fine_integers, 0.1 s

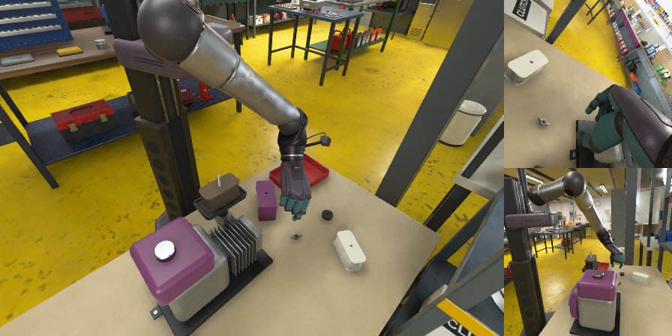R 505 -182 142, -10 -16 -98, 64 -76 5, 20, tips 15 22 124, 15 72 126, 6 43 74, -10 41 66, -21 39 59. Base. Camera 589 -616 674, -32 67 -67, 90 44 1
50480,-18205,14235,28398,10310,-2282,2043,1519,2235,12410,1502,7212,12558,609,4344,7415,-982,4061,6564,-2134,3889,5943,0,0,0

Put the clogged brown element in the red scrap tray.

48371,-19045,19070,26709,11495,-4329,2041,1515,2207,12420,1465,7153,12550,571,4379,7379,-988,4061,6550,-2092,3886,5921,1,11,2
